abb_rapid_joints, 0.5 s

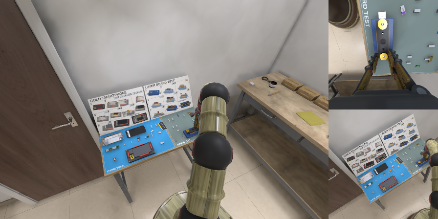R joints 54 43 28 66 0 41 53, 440 -568 64, 1 -2 -100, 96 -29 1, 31. Torso joints 346. Camera 40 129 992, 54 -47 -70, -65 -76 0
MoveAbsJ [54.2,43.3,28.4,65.6,-0.1,41.4,53.0], vmax, fine, tool0;
g_MoveTo 31.1;
Set_torso [346.3];

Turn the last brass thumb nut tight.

MoveAbsJ [54.3,43.5,28.2,65.4,0.2,41.9,-11.4], vmax, fine, tool0;
